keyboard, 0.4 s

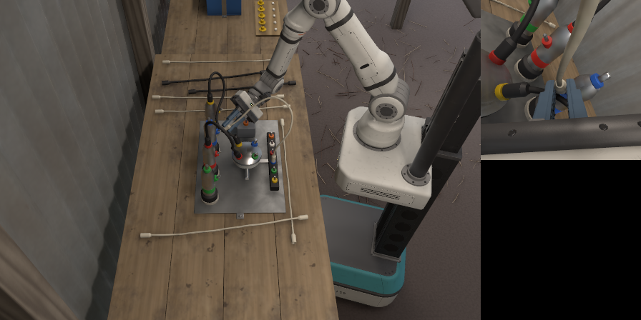R -41 1072 1021, -68 32 -66, -61 -75 25, 14. Base. Camera 2057, 0 77 63, 100 0 0

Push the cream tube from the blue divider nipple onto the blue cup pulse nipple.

> d2 r2 x14
